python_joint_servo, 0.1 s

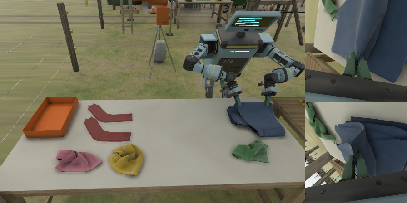R joints 112 42 -101 112 -140 55 -5, 591 -129 106, 66 24 -71, -73 2 -68, 7. L joints 98 35 -83 108 -142 64 -17, 596 79 102, 65 -27 -71, -74 2 -67, 7. Torso joints 411. Base. Camera 1662 -844 931, -81 7 -58, 7 100 1
right.servo_j([1.960, 0.736, -1.765, 1.958, -2.448, 0.959, -0.095])
right.gripper.move(0.007)
left.servo_j([1.707, 0.607, -1.456, 1.879, -2.479, 1.110, -0.289])
left.gripper.move(0.007)
torso.move(0.411)
base.move(0.000, 0.000, 0.000)

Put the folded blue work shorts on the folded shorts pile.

right.servo_j([1.917, 0.749, -1.769, 2.006, -2.522, 0.981, -0.047])
right.gripper.move(0.004)
left.servo_j([1.665, 0.624, -1.469, 1.929, -2.545, 1.119, -0.246])
left.gripper.move(0.006)
